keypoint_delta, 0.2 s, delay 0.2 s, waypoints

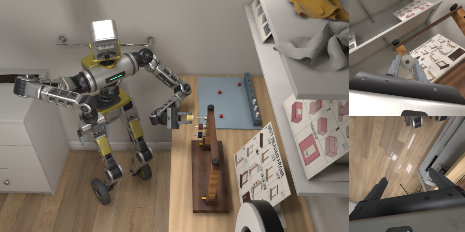R -365 1165 1098, 0 100 0, 79 0 61, 110. L 74 1207 1277, 84 -38 -38, 0 71 -71, 32. Base. Camera 1437, 0 68 73, 100 0 0

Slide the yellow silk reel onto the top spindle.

R500501500 L503491489500494508500508494 B500500500
